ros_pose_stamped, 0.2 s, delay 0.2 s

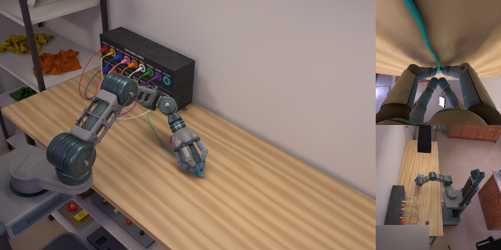R 512 -368 34, -19 -77 -62, 58 -59 56, 13, tips 0 -20 158, 24 0 158, 0 12 155, -12 0 155. Base. Camera -324 -940 1026, 63 48 -62, 64 -77 5
pose: {position: {x: 0.5122, y: -0.3681, z: 0.0343}, orientation: {x: 0.865, y: 0.242, z: -0.215, w: 0.382}}
gripper: {position: 0.0128}
thumb: {thumb_x: 0.0000, thumb_y: -0.0196, thumb_z: 0.1577}
index: {index_x: 0.0240, index_y: 0.0000, index_z: 0.1583}
middle: {middle_x: 0.0000, middle_y: 0.0122, middle_z: 0.1546}
ring: {ring_x: -0.0123, ring_y: 0.0000, ring_z: 0.1546}
base: {forward: 0.0000, left: 0.0000, turn_left: 0.000}

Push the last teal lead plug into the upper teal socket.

pose: {position: {x: 0.5144, y: -0.3602, z: 0.0561}, orientation: {x: 0.865, y: 0.242, z: -0.215, w: 0.382}}
gripper: {position: 0.0106}
thumb: {thumb_x: 0.0000, thumb_y: -0.0160, thumb_z: 0.1559}
index: {index_x: 0.0162, index_y: 0.0010, index_z: 0.1553}
middle: {middle_x: 0.0000, middle_y: 0.0130, middle_z: 0.1554}
ring: {ring_x: -0.0130, ring_y: 0.0000, ring_z: 0.1554}
base: {forward: 0.0001, left: 0.0000, turn_left: 0.000}
